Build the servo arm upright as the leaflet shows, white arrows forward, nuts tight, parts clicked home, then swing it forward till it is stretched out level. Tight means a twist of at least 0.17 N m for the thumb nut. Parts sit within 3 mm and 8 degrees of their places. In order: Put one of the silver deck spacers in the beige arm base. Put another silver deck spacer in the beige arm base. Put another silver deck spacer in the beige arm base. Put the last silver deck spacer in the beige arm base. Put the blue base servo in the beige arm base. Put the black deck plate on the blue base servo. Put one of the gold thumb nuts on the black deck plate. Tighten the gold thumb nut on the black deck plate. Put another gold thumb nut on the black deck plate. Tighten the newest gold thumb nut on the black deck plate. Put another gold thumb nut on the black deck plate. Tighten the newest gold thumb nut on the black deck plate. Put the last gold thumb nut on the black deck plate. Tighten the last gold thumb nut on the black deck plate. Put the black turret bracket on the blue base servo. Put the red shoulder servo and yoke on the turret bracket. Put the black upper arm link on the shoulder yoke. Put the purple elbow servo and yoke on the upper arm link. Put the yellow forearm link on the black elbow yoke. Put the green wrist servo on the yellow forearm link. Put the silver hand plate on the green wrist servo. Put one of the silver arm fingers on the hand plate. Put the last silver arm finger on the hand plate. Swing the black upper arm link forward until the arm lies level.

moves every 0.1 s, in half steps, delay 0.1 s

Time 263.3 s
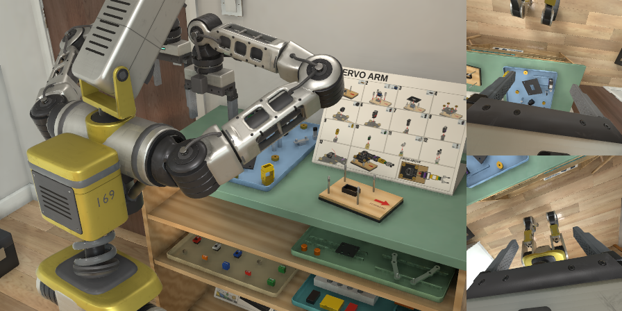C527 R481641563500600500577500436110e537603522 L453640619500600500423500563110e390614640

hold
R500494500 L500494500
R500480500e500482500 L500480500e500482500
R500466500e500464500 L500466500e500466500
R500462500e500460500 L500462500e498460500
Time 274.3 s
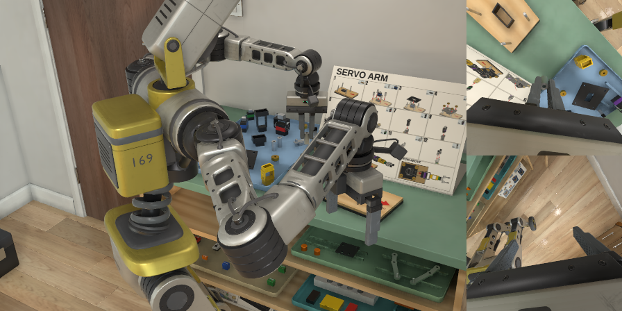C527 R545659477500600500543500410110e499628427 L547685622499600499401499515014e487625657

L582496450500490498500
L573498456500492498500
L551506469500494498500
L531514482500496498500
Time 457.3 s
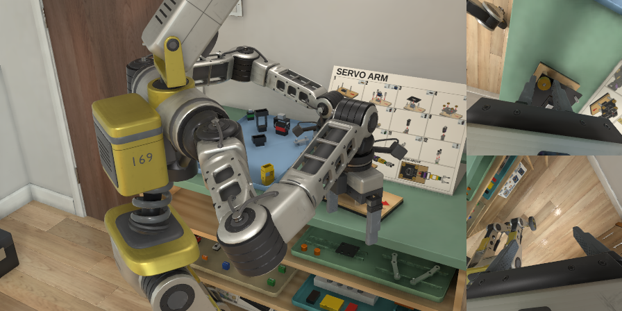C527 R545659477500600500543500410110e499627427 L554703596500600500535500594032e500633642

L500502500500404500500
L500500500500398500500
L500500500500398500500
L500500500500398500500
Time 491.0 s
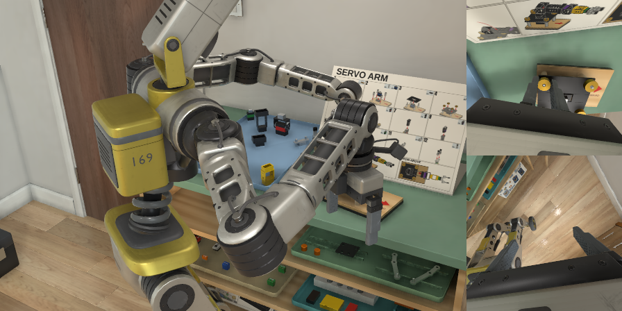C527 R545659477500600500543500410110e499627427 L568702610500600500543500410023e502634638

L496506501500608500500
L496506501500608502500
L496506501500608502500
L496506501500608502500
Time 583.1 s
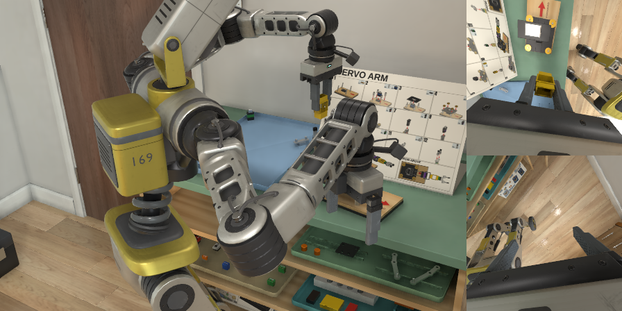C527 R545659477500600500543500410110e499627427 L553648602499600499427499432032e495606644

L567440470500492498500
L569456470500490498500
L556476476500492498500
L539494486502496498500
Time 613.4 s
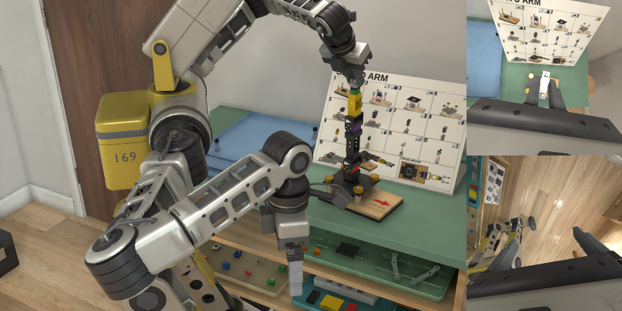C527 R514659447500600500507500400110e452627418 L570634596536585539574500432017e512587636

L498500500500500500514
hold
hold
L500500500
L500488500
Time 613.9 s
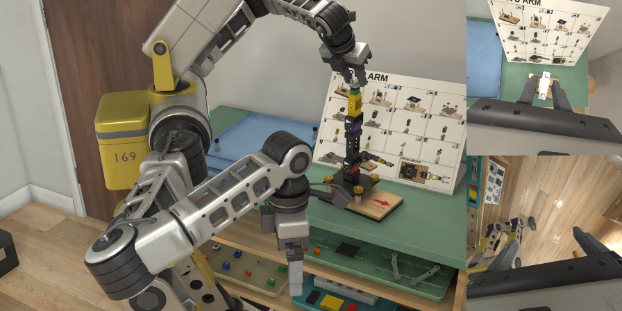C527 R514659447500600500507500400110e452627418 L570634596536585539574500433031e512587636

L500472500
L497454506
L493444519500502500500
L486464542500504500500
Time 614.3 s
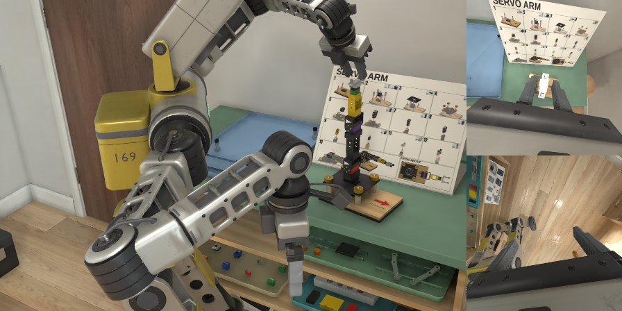C527 R514659447500600500507500400110e452627418 L569626597536585539574500432031e510584637

L476494565500506500492
L472518579500508500500e451520573
L469532586500510500500
L469542586500510500500
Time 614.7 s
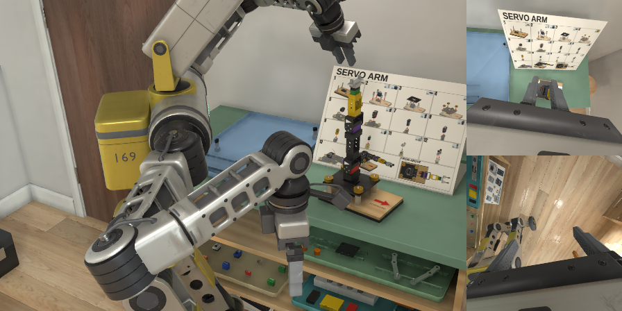C527 R514659447500600500507500400110e452627418 L564626612538585536570500428023e499589652

L471550585502508500500
L474554581502508500500
L474554581500510500500
L474554581500510502500
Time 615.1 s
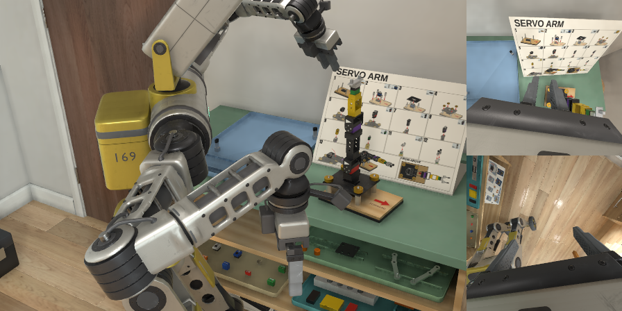C527 R514659447500600500507500400110e452627418 L558637631541585534564500423023e485602667

L474554581500510502500
L476556581500510500500
L478556580500512500500
L478560578500512500500
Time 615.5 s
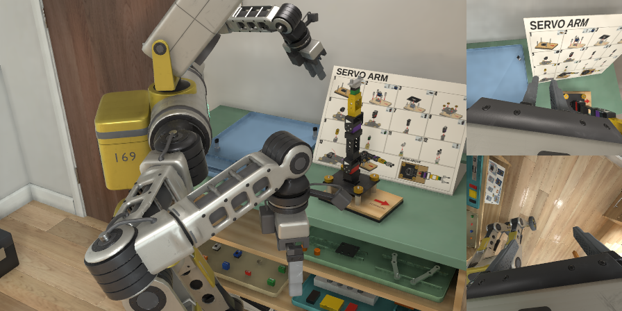C527 R514659447500600500507500400110e452627418 L552650649543585530558500418023e469617675

L480562578500512500500
L485566575502514500500
L490570569502514500500
L495578562500514500500
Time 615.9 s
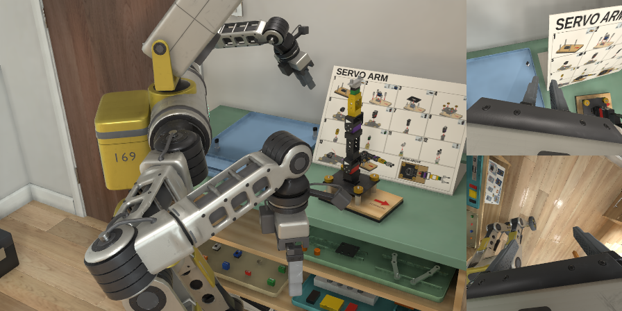C527 R514659447500600500507500400110e452627418 L548664666546585526549500413023e455628676

L500584555500516498500e469528493
L505588549500518498500e480516497
L507586546500516500500
L506582543500516500500
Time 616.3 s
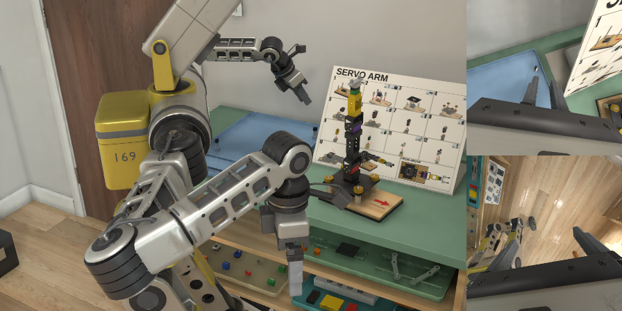C527 R514658447500600500507500400110e452627418 L548683678549585520537500407023e450631675

L507572537500514498500
L504554525500510500500
L504538515
L503524507500502500500
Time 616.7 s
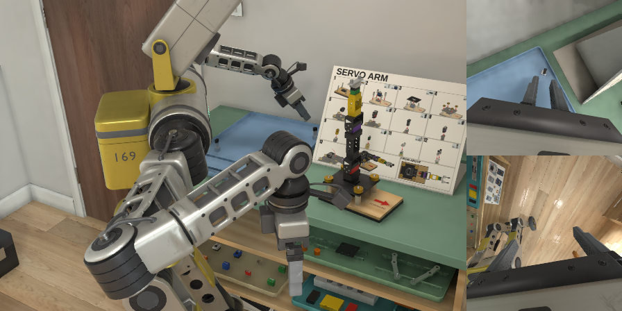C527 R514659447500600500507500400110e452627418 L549697685550585515529500404023e453630676

L500514500
L500508500
hold
hold
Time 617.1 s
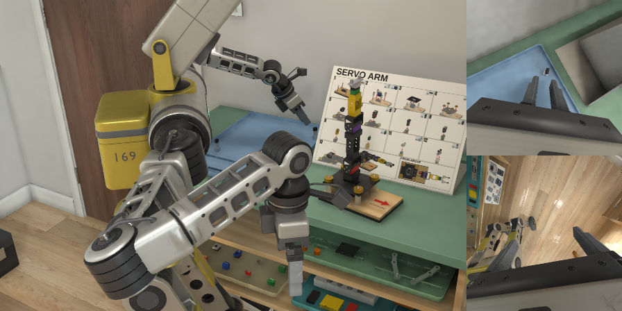C527 R514659447500600500507500400110e452627418 L549701686550585515528500404023e454629676

L500500498
hold
hold
L502502500497500504496
L504502501497502508500
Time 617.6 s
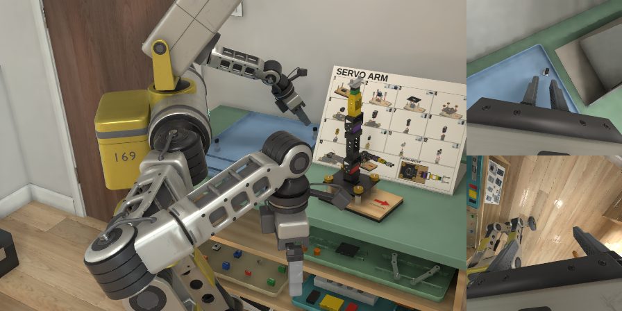C527 R514659447500600500507500400110e452627418 L549701686550585515528500404022e455629676

L506502499496504516500
L507504497495506521500
L510510498495504518500
L512520500497502510500
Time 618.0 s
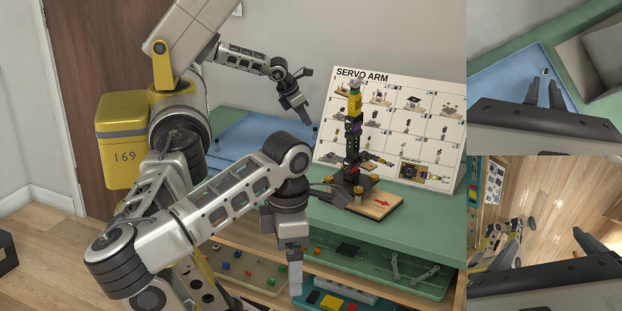C527 R514659447500600500507500400110e452627418 L551701685540591510525500403019e463626676

L516540502499502506500
L519552505
L518548505500500500500
L514534504
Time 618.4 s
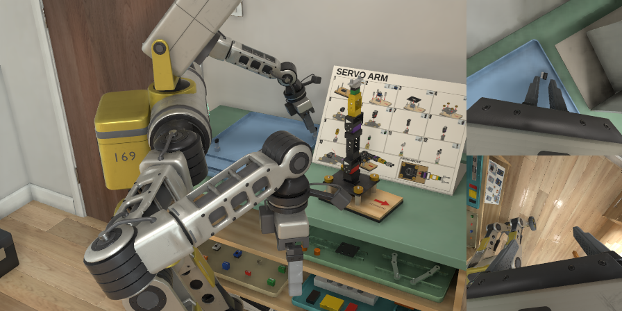C527 R514659447500600500507500400110e452627418 L555711686536593509524500403019e473625675

L508520501
L506512501
L504506503
L500504500
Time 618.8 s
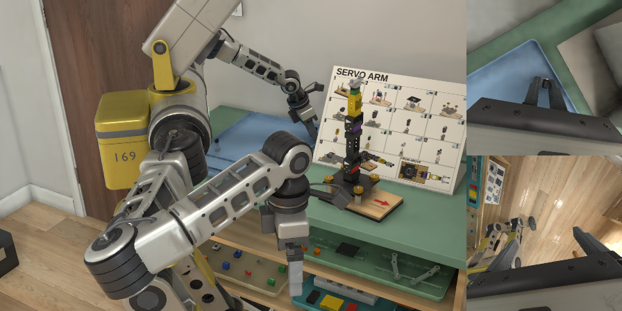C527 R514659447500600500507500400110e452627418 L557715686536593509524500403019e476626674

hold
L500500500
hold
L500500500500500500481
hold
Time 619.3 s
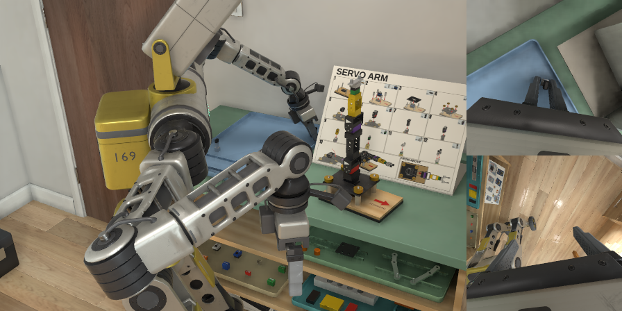C527 R514659447500600500507500400110e452627418 L557715686536593509524500403019e476626674

hold
hold
L500492500
L500480500
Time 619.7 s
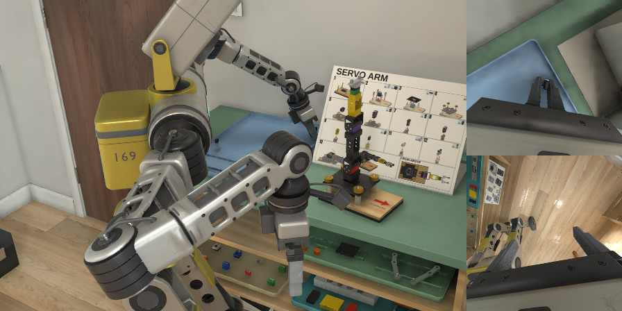C527 R514659447500600500507500400110e452627418 L556715686536593509524500403013e476626674

L500458500
L502430500
L500412500
L500402500
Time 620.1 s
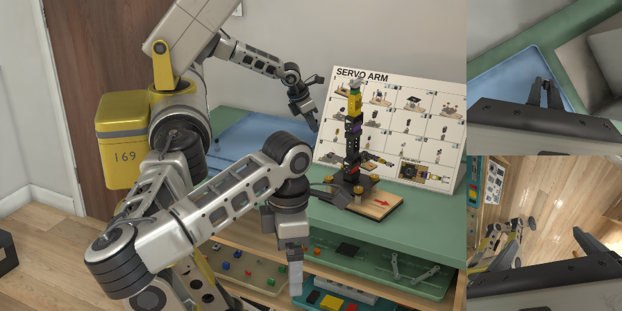C527 R514659447500600500507500400110e452627418 L557703686537593509524500403013e469624676

L500398500
L500398500
L500398500
L502398500
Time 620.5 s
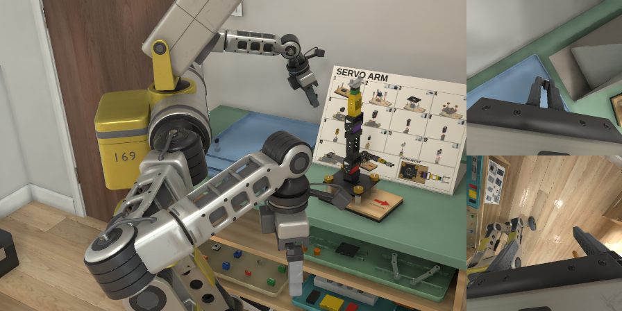C527 R514659447500600500507500400110e452627418 L556683686537593509524500403013e465624676

L503404492500502500500
L505412479500506500500
L509426455500514500500
L515442429500522500500
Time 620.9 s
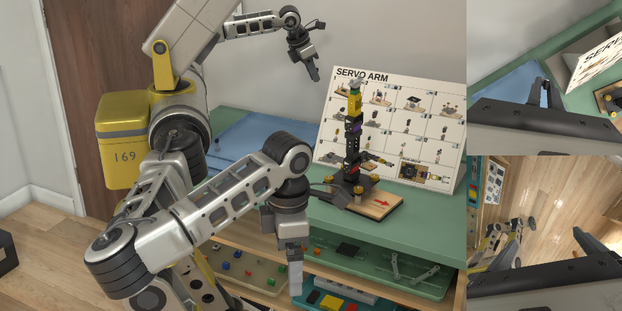C527 R514659447500600500507500400110e452627418 L557660683537592508521500402013e466620676

L517454414500528502500
L518458408500532502500
L516460405500532500500
L517460403498530500500
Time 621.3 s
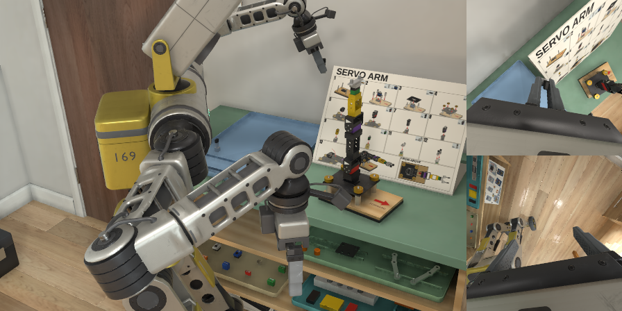C527 R514659447500600500507500400110e452627418 L560650666537593501502500400013e471617675

L517458403498530500500
L516458405500532500500
L516458405500532500500
L516460405500530500500
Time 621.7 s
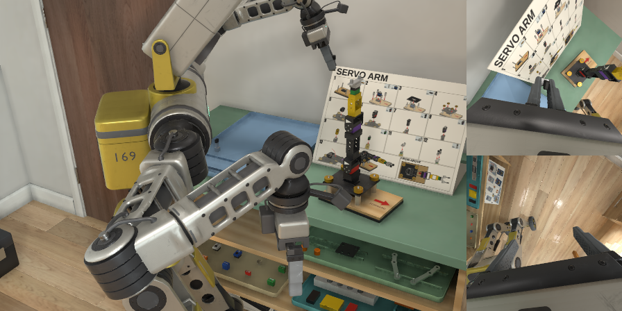C527 R514659447500600500507500400110e452627418 L564640642536593491475500403013e482610671

L516458405498530500500
L516458405498532500500
L516458405500532500500
L516458405500530500500
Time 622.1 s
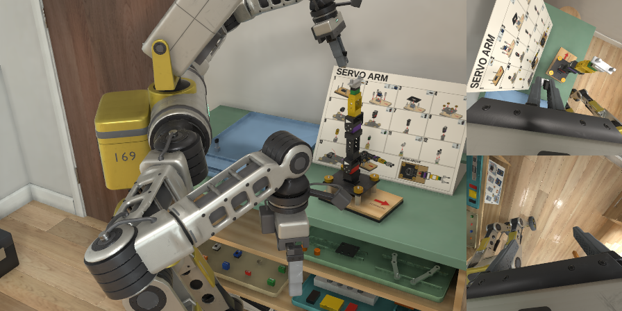C527 R514659447500600500507500400110e452627418 L568632624533593483455500410013e490605666

L515462411500528500500
L511468425500524500500e538472461
L509478443498518500500e527478470
L506488460498512498500
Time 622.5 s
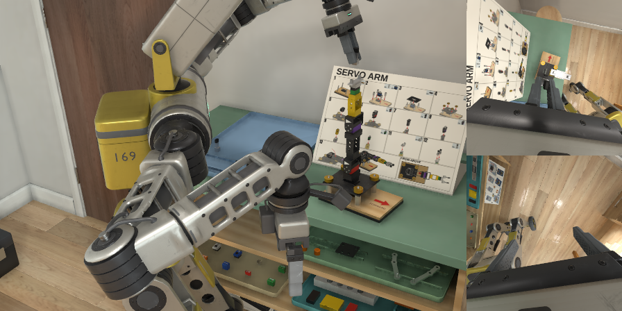C527 R514659447500600500507500400110e452627418 L571623603528593476436500423013e502597656

L504500476500508498500
L503508490500504500500
L502510498
hold
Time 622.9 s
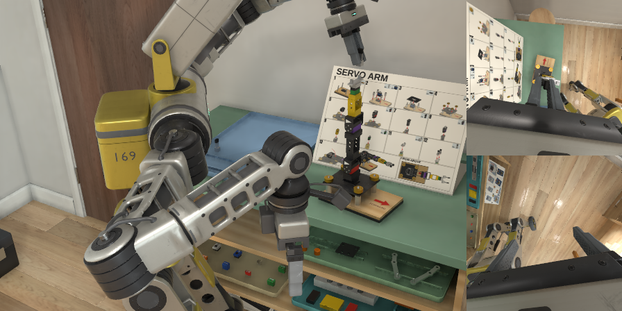C527 R514659447500600500507500400110e452627418 L572623598527593474432500427013e504597654

L500504502
hold
hold
hold
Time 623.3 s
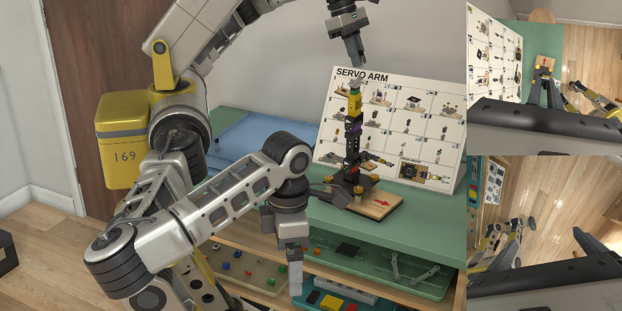C527 R514659447500600500507500400110e452627418 L572624599527593474432500427013e504597654

L500508500
L500518500
L500520500
L500518500
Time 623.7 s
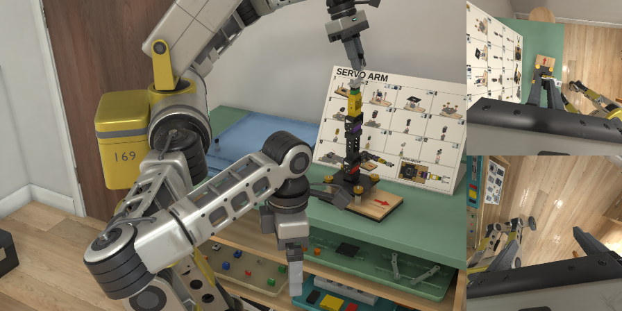C527 R514659447500600500507500400110e452627418 L572627599527593474432500427013e504598655

L500516500
L500514500
L500512500
L500514500
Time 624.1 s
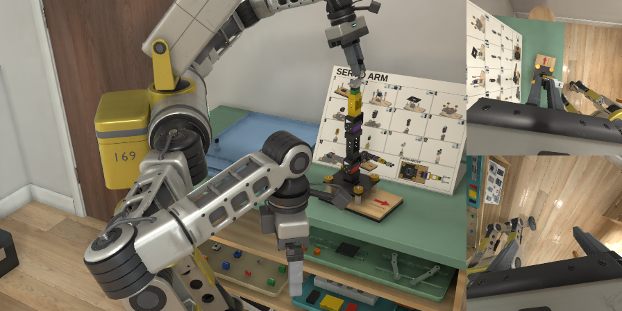C527 R514659447500600500507500400110e452627418 L572629599527593474432500426013e503600656

L500514500
L500512500
hold
hold
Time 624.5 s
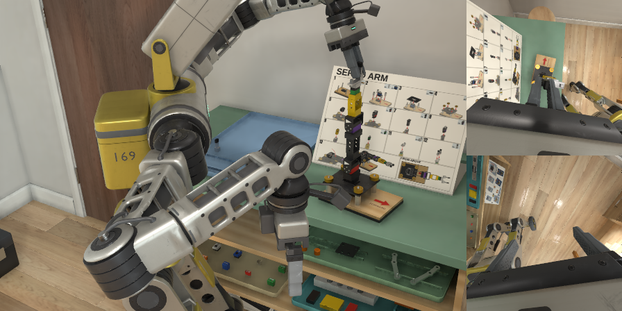C527 R514659447500600500507500400110e452627418 L572631598528592474432500426013e503601657

L500506500
L500504500
L502500500
L500496500
L500496500
hold
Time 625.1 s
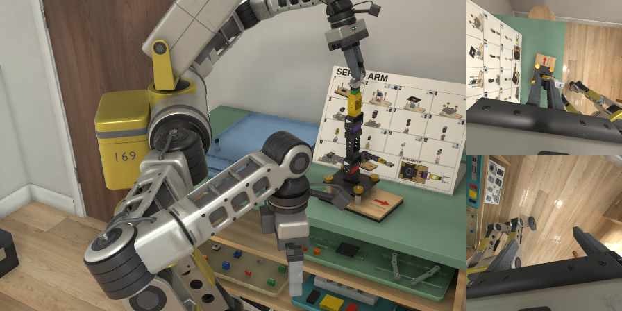C527 R514659447500600500507500400110e452627418 L572631598527593474432499426013e503600656

hold
L500498500
L500500500500500498514
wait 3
L500500500
L500488500
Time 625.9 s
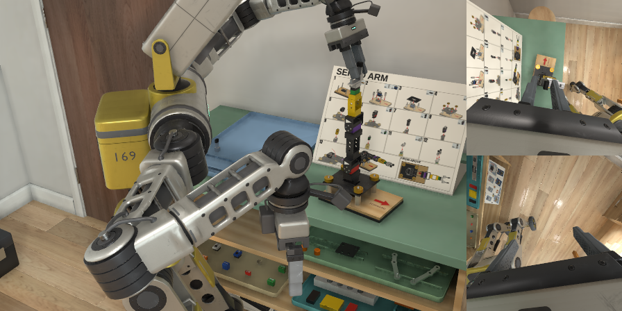C527 R514659447500600500507500400110e452627418 L572631598528592474432500426027e503600656

L500472500
L498448500
L495432503502500502500
L488442510505500507500
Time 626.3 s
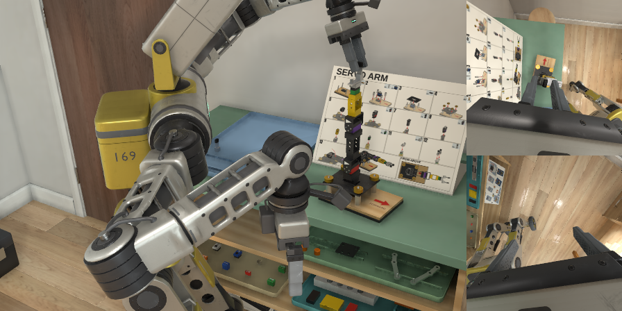C527 R514659447500600500507500400110e452627418 L572622599528593474432500427027e504596654

L481466519509500509500
L469496534514500514500e490484499
L459520544519500519500e487492506
L454530548521500521500e486500510
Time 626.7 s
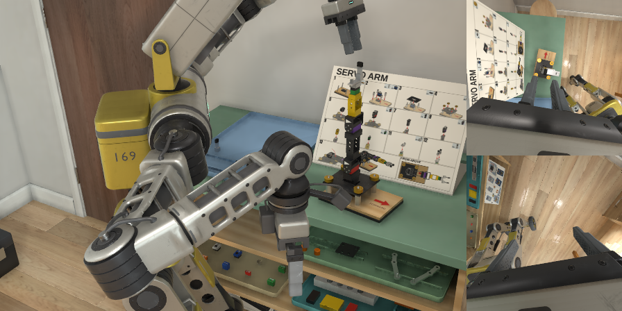C527 R514659447500600500507500400110e452627418 L566617604519597483432500427027e502593653

L454534548521502521500
L457530544517502521500
L464526537516500517500
L478524523510500512500
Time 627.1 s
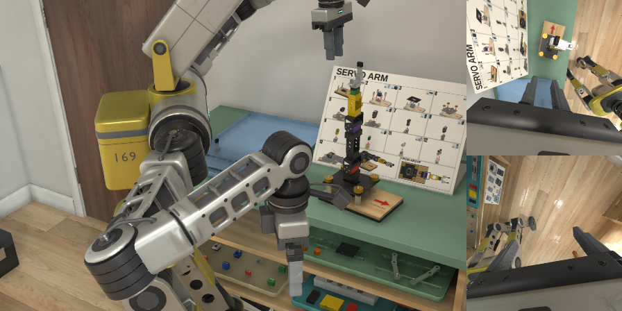C527 R514659447500600500507500400110e452627418 L557624614504600496432500427027e500595656

L491522509
L497514504502500502500
hold
hold
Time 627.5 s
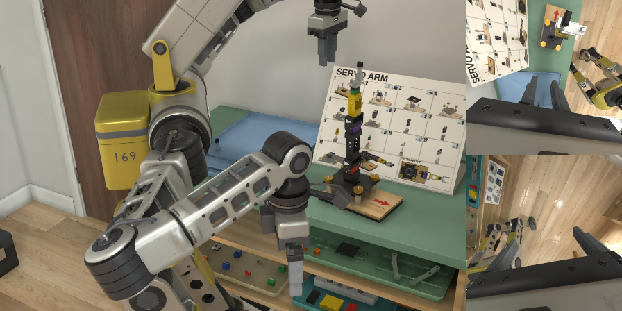C527 R514659447500600500507500400110e452627418 L554628617500600500431500427027e499596657

L500500498 B500500501
B500500511
B500500528
R502500502 L500500502 B500500544
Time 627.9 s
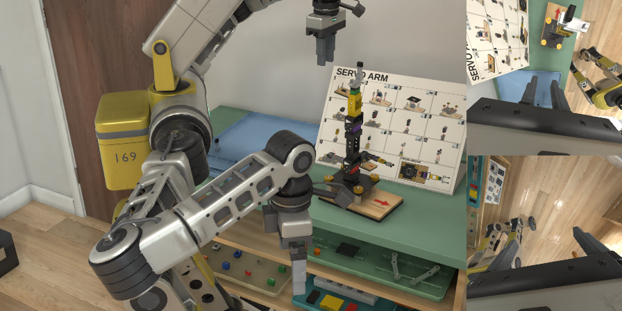C527 R516659449500600500510500400110e454627418 L553628619500600500433500426027e498596657

L499500504 B500500555
B500500558
L498500500 B500500553
B500500541
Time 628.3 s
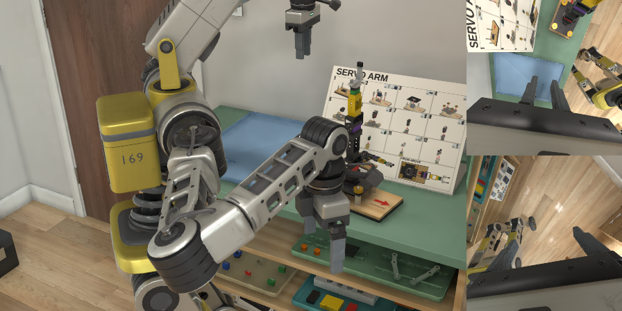C527 R531659461500600500526500403110e474627420 L539628635500600500447500416027e480596663

B500500524
L502500498
R498500498
hold
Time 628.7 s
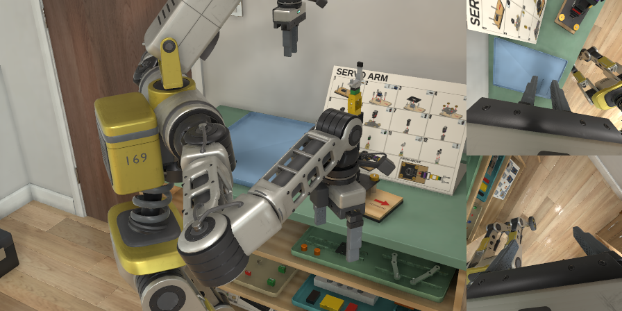C527 R536659466500600500532500405110e484627422 L533628640500600500452500412027e470596665

L500500500
hold
hold
L491510505500500500503
L482522511500502500500
